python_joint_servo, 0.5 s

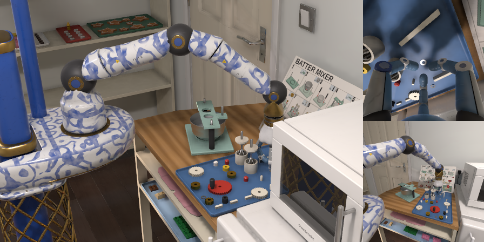R joints 25 64 -11 62 11 54 30, 575 -315 828, 0 -2 -100, 40 -92 1, 23, tips 0 -20 133, 17 10 133, -17 10 133. Torso joints 564. Base. Camera -266 -1564 1753, 35 82 -45, 91 -41 -4
arm.servo_j([0.443, 1.124, -0.197, 1.081, 0.198, 0.948, 0.516])
arm.gripper.move(0.023)
arm.move_thumb(0.000, -0.020, 0.133)
arm.move_index(0.017, 0.010, 0.133)
arm.move_middle(-0.017, 0.010, 0.133)
torso.move(0.564)
base.move(0.000, 0.000, 0.000)

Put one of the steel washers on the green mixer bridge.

arm.servo_j([0.444, 1.170, -0.192, 1.070, 0.202, 0.913, 0.517])
arm.move_thumb(0.000, -0.020, 0.132)
arm.move_middle(-0.016, 0.010, 0.133)
